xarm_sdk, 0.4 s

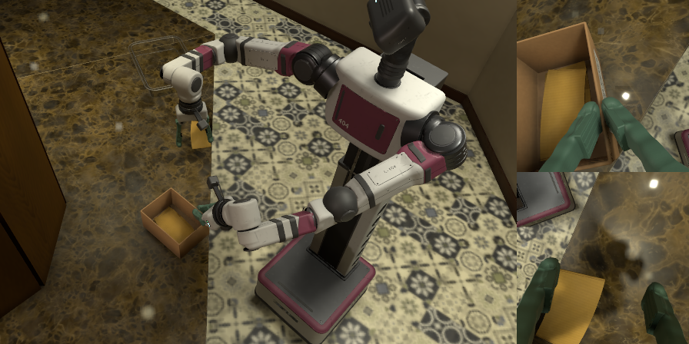R 353 -401 62, 3 13 -99, 83 -56 -5, 80. L 529 -185 73, 2 -71 -71, -100 -3 0, 1. Camera 1005 344 1124, -51 -38 -77, -68 73 9
right.set_servo_cartesian([352.8, -400.8, 61.8, -177.4, -7.1, 55.8])
right.set_gripper_position(684)
left.set_servo_cartesian([528.7, -185.2, 72.6, 179.9, -44.9, -88.1])
left.set_gripper_position(12)

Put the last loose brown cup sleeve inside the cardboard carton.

right.set_servo_cartesian([295.3, -434.9, 41.9, -175.5, -2.6, 48.5])
left.set_servo_cartesian([528.9, -185.0, 72.7, 180.0, -44.9, -88.1])
left.set_gripper_position(0)
